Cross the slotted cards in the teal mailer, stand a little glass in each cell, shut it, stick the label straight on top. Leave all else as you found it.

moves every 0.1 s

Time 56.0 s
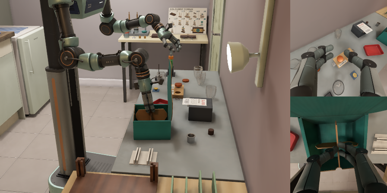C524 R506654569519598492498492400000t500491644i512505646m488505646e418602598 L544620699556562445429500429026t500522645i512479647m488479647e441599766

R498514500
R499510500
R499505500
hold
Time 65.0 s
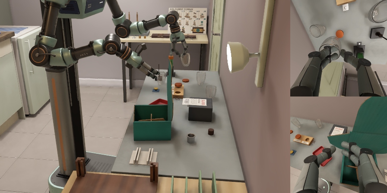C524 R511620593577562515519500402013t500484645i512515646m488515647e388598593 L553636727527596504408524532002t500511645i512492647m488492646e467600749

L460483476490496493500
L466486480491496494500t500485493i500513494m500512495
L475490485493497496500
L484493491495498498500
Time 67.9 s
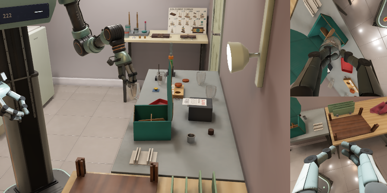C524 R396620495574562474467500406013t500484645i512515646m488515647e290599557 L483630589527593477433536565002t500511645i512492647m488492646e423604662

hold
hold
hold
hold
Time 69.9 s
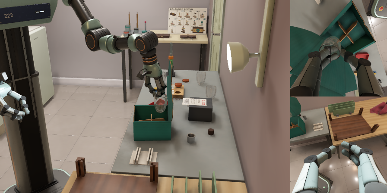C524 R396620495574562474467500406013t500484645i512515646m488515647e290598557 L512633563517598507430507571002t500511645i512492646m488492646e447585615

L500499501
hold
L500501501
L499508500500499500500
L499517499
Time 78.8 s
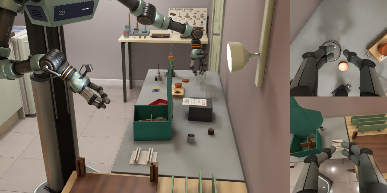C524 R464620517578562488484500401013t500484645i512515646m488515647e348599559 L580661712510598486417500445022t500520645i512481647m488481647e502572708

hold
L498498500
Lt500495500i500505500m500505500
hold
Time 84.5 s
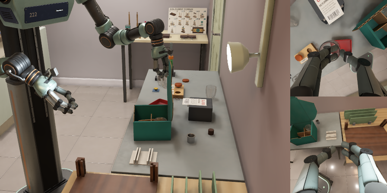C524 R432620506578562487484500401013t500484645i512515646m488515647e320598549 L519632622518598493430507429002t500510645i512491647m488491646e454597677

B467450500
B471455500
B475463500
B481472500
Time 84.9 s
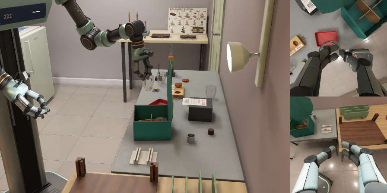C524 R411620498578561488484500401013t500484645i512515646m488515647e298599541 L497632614518598493430508429002t500510645i512491647m488491646e431597669

B488483499
B495492500
hold
hold
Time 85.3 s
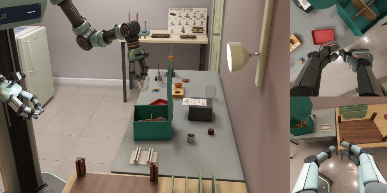C524 R409620497578562488484500401013t500484645i512515646m488515647e293599540 L495632614518598493430507429002t500510645i512491647m488491646e426597667

hold
hold
Li500513494
hold
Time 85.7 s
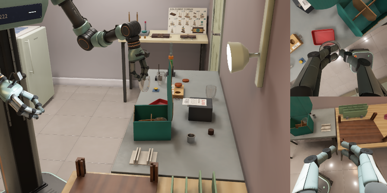C524 R408620497578562487484500401013t500484645i512515646m488515647e293599540 L494632613518598493430507429002t500510645i512491646m488491646e426597667

hold
hold
hold
L503499492500499500500
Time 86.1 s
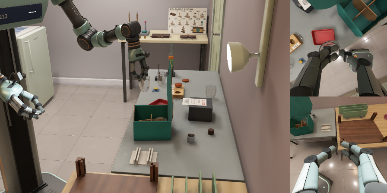C524 R409620497578562487484500401013t500484645i512515646m488515647e293599539 L495632613517598493431507428002t500510645i512491646m488491646e426597667

L507499482499498500500
L513499470499497500500
L518500460499496499500
L523500450
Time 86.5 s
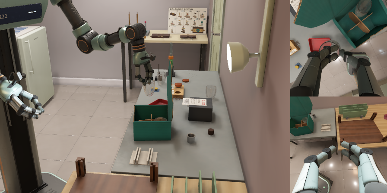C524 R408620497578562487484500401013t500484645i512515646m488515647e293599540 L502633598518598492434506425002t500510645i512491646m488491646e429597651

L524500448500500500500
L522499451500502500500
L518499460501503500500
L513498471501503499500
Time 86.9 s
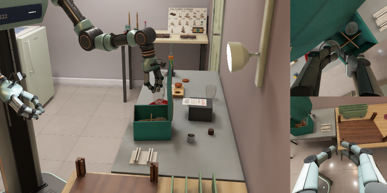C524 R409620497578562487484500401013t500484645i512515646m488515647e293599540 L511633578517598493432507427002t500510645i512491646m488491646e436588629

L508498483500502499500
L504499492
hold
hold
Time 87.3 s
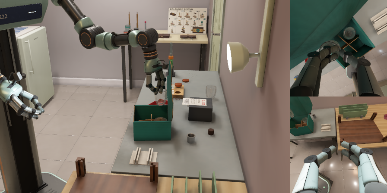C524 R408620497578562487484500401013t500484645i512515646m488515647e293598540 L513633575517598493431507428002t500510645i512491646m488491646e438584624

hold
L500509502
L500520502500501500500
L499529502
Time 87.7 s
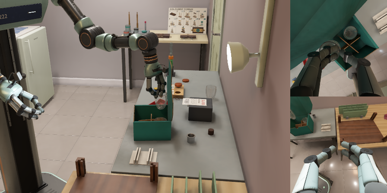C524 R408620497578562487484500401013t500484645i512515646m488515647e293598540 L513639575517598493430507429002t500510645i512491646m488491646e438585625

L499534502
L499537501
L499534501
L499526501
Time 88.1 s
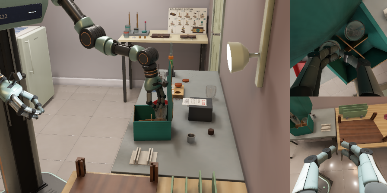C524 R409620497578562487484500401013t500484645i512515646m488515647e293598540 L513655575517598493430507429002t500510645i512491646m488491646e438584624

L500517501
L499512501
L499509501
L499504501
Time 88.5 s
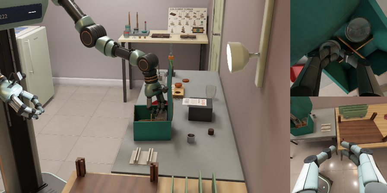C524 R408620497578562487484500401013t500484645i512515646m488515647e293598540 L513660575517598493430507429002t500510645i512491646m488491646e440583623

hold
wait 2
Lt500493497i500507497m500506497
Lt500501500i500501500m500501500
Lt500501500i500498500m500499500
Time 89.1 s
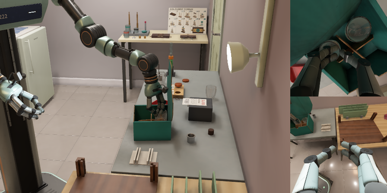C524 R408620497578562487484500401013t500484645i512515646m488515647e293598540 L513660575517598493430507429003t500511645i512491646m488490647e440583623

Lt500502500i500497500m500497500
Lt500502500i500497500m500497500
Lt500502500
Li500498500m500498500
hold
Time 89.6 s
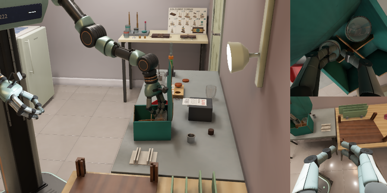C524 R408620497578562487484500401013t500484645i512515646m488515647e293598540 L513660575517598493430507429010t500514645i512487647m488486647e440583623

hold
Lt500501500i500499500
L499494500
L499486500t500501500
L499476502t500501500
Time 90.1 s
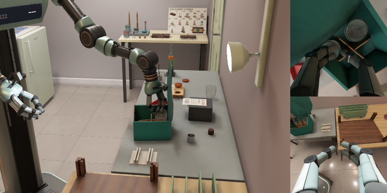C524 R409620497578562487484500401013t500484645i512515646m488515647e293598540 L513656575517598493430507429012t500515645i512486647m488486647e439583623

L498466505
L496466518501502501500
L491477539503506503500
L488488556505508505500
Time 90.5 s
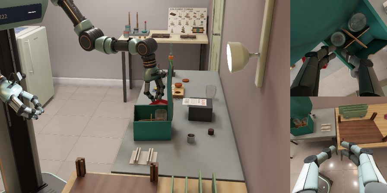C524 R408620497578562488484500401013t500484645i512515646m488515647e293598540 L511645586514599495426507433012t500515645i512486647m488486647e436589631

L487494563505509505500
L489497564505509505500
L491498565505509505500
L495498562504509505500
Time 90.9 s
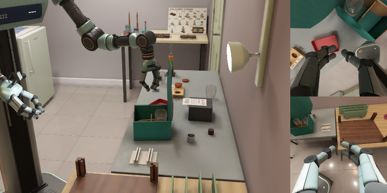C524 R408620497578562488484500401013t500484645i512515646m488515647e293598539 L506643614507600500417506444012t500515645i512486647m488486647e435593652

L498499565504509504500
L502500565504509504500
L505501564504509504500
L508501563503509504500
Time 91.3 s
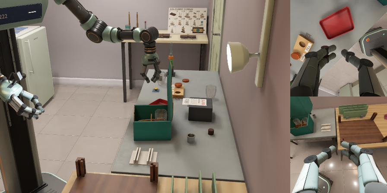C524 R409620497578562488484500401013t500484645i512515646m488515647e293599539 L508644642502600505410504456012t500515645i512486647m488486647e437588675

L510501563503509503500
L511501561503509502500
L511501562503509502500
L511501563503509502500
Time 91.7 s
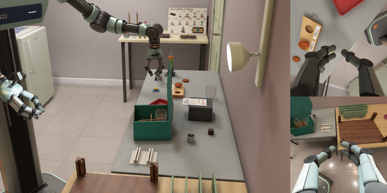C524 R409620497578562487484500401013t500484645i512515646m488515647e293599539 L513645669499600509405502469012t500515645i512486647m488486647e439578691

L510501563503509502500
L508501562503510502500
L508501563503510501500
L506500559503509500500
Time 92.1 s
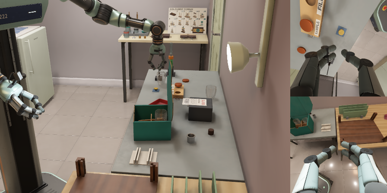C524 R409620497578562487484500401013t500484645i512515646m488515647e293599539 L517646697498599514401500483012t500515645i512486647m488486647e441570699

L504500553503509500500
L503500544503508500500
L502499529502505500500
L500498516
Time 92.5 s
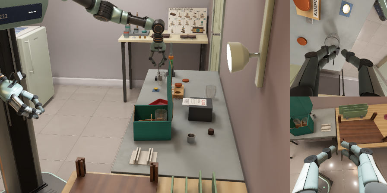C524 R409619497578562487484500401013t500484645i512515646m488515647e293599539 L518646713499599517400500493012t500515645i512486647m488486647e443566701

L499498506501501500500
L499499501
hold
hold
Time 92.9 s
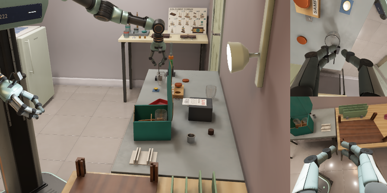C524 R409620497578562487484500401013t500484645i512515646m488515647e293599539 L519646714499599517400500493012t500515645i512486647m488486647e443566700

L499508499t500505500i500495500m500495500
L499518500
L499526500
L499528500
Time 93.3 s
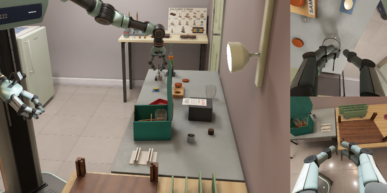C524 R409620497578562487484500401013t500484645i512515646m488515647e293599540 L519655714498599517400500493021t500520645i512481647m488481647e445569695

L498523499
L498516499
L499507500
hold
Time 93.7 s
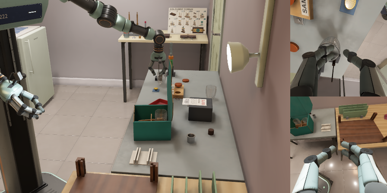C524 R409620497578562487484500401013t500484645i512515646m488515647e293599540 L519662714499599517400500493022t500520645i512481647m488481647e449571687

hold
hold
hold
hold
L498498499
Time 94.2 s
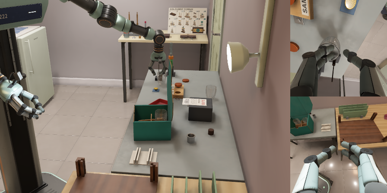C524 R409620497578562487484500401013t500484645i512515646m488515647e293599540 L519662714499599517400500493022t500520645i512481647m488481647e449571687

hold
hold
hold
Lt500495500i500505500m500505500
hold
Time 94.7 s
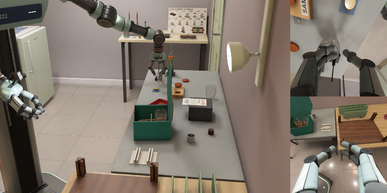C524 R409620497578562487484500401013t500484645i512515646m488515647e293599540 L519662714499598517400500493018t500518645i512483647m488483647e448571688

Li500505500m500505500
Lt500495500i500505500m500506500
Li500505500m500506500
Lt500495500i500505500m500506500
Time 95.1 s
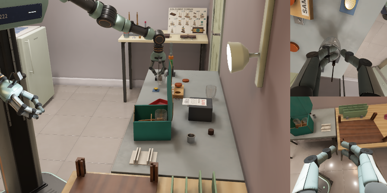C524 R409620497578562487484500401013t500484645i512515646m488515647e293599540 L519662714499599517400500493007t500513645i512489647m488489647e448571688

Lt500495500i500505500m500506500
Lt500499499i500501499m500502499
Lt500494497i500505497m500506497
Lt500488494i500510495m500510495
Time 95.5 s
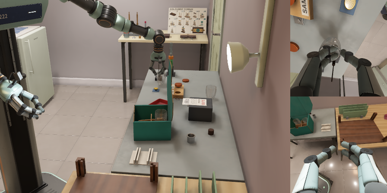C524 R409620497578562487484500401013t500484645i512515646m488515647e293599540 L518662714499598517400500493004t500512645i512490646m488491647e448571688

Lt500484492i500512494m500512494
hold
Li500511495
Li500511496
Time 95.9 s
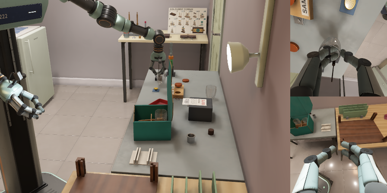C524 R409620497578562487484500401013t500484645i512515646m488515647e293599540 L519662714499599517400500493002t500511645i512491646m488492646e448571688

hold
hold
L499488500
L499476499
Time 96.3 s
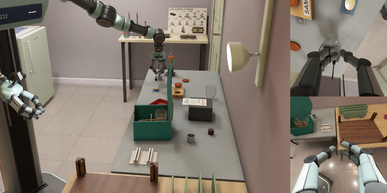C524 R409620497578562487484500401013t500484645i512515646m488515647e293599540 L519659714499598517400500493002t500510644i512491646m488492646e447571689

L498465494500503500500
L496459484499507501500
L495467465497516504500
L494480447495523506500
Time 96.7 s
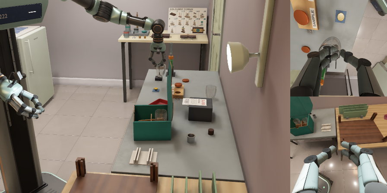C524 R408619498578562487484500401013t500484645i512515646m488515647e293599540 L518645703498599515401496511002t500510644i512491646m488492646e442567701

L494488437494527506500
L494489437495528505500
L494489437495529504500
L493489439494528504500
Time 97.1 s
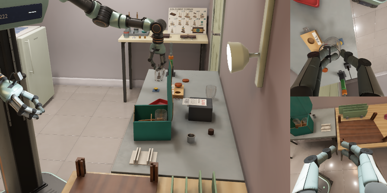C524 R409620497578562487484500401013t500484645i512515646m488515647e293599540 L516641675496600509415492551002t500510644i512491646m488492646e442572695

L493489438494529503500
L494489438495529502500
L494489437495529501500
L494489438495528500500
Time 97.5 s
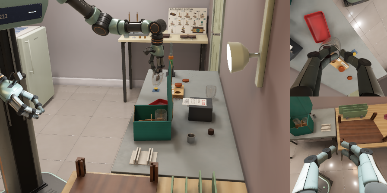C524 R409620497578562487484500401013t500484645i512515646m488515647e293599540 L513636648496600503445495584002t500510644i512491646m488492646e443580682

L494489438494528499500
L495489439495528499500
L494490439495528498500
L493492438495528497500t500486494i500512495
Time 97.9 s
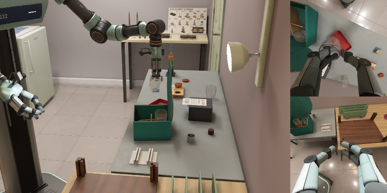C524 R409620497578562487484500401013t500484645i512515646m488515647e293599540 L511632620498600496485503599002t500510644i512491646m488492646e444586663

L492494439496528496500
L490496439496528496500
L488499438496529495500
L486500438496529494500
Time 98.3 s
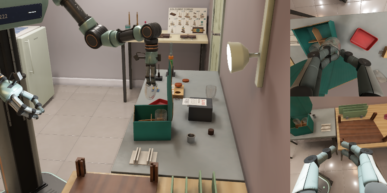C524 R409620497578562487484500401013t500484645i512515646m488515647e293599540 L507632593502600491528508596002t500510645i512491646m488492646e441588642

L486500440496527494500
L486501442496526494500
L488501449497523494500
L490501460498518495500
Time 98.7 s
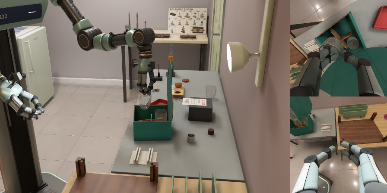C524 R408620497578562487484500401013t500484645i512515646m488515647e293599540 L502632569506599485561508579002t500510645i512491646m488492646e436587626

L493500471498513496500
L496499484498508497500
L497499493
hold
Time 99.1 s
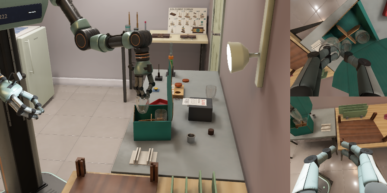C524 R408620497578562487484500401013t500484645i512515646m488515647e293598540 L501633562508598483569507572002t500510645i512491646m488492646e434585620

L500499501500500500500
hold
hold
L499499502
hold
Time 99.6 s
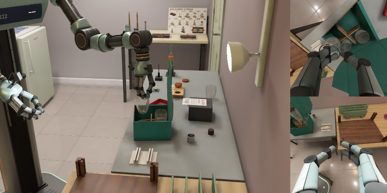C524 R408620497578562488484500401013t500484645i512515646m488515647e293598540 L501633562508598483570507572002t500510645i512491646m488492646e434585620

L499504502
L499512503
L498522503
L499529503
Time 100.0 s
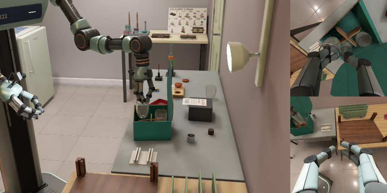C524 R408620497578562487484500401013t500484645i512515646m488515647e293598540 L501640562507598483569507572002t500510645i512491646m488492646e433586621

L499532502
L499532502
L499528502
L500521504
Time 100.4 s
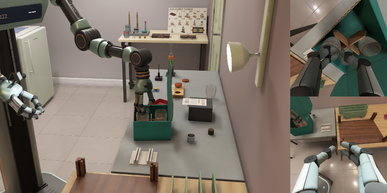C524 R408620497578562487484500401013t500484645i512515646m488515647e293598540 L501654563507598483569507572002t500510645i512491646m488492646e433586621

L500516506
L499513506
L498512505
L499509503i500513494m500511496
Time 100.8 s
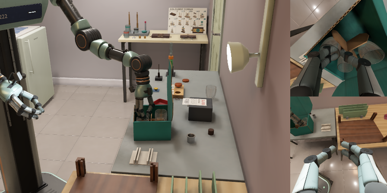C524 R408620497578562487484500401013t500484645i512515646m488515647e293598540 L501660565507598483569507572002t500510645i512491646m488492646e434586622

L499506502
hold
hold
hold
L500500500t500490495i500510496m500509496
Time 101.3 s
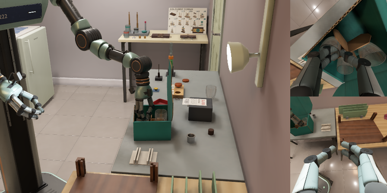C524 R408620497578562487484500401013t500484645i512515646m488515647e293598540 L501661565508598483569507572002t500510645i512491646m488492647e434586622

Lt500497499i500503499m500503499
Lt500501500i500499500m500499500
L499499500t500502500i500498500m500498500
L499492501t500503500i500497500m500497500
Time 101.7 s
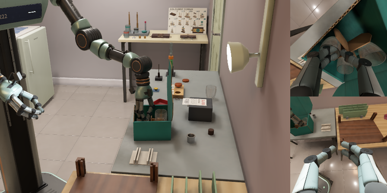C524 R408620497578562487484500401013t500484645i512515646m488515647e293599540 L501661565508598483569507572005t500512645i512489646m488490647e434586622

L499482502i500497500m500497500
L499472502
L499466504500497500500m500497500
L500470514499487503500i500499500
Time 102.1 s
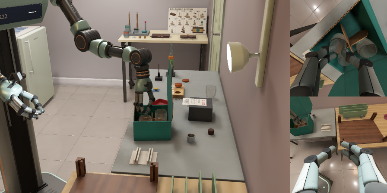C524 R408620497578562488484500401013t500484645i512515646m488515647e293598540 L501651565508598483568507573010t500515645i512487647m488487647e432588623

L502478526499475505500
L503489536498465507500t500501500
L503494541497459508500
L503496543498458508500
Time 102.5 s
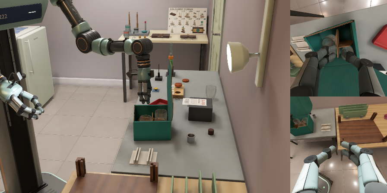C524 R408620497578562488484500401013t500484645i512515646m488515647e293598539 L502645579507598483526514595012t500515645i512486647m488486647e432592634

L503495543498457508500
L503496542497457507500
L503496542498457507500
L505496541498458507500
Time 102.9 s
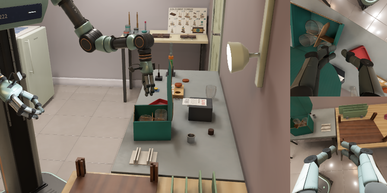C524 R408620497578562488484500401013t500484645i512515646m488515647e293598539 L503643597506599484462517591012t500515645i512486647m488486647e433594650

L507495541497458507500
L510495540497457507500
L514494539497457507500
L519494534497457507500
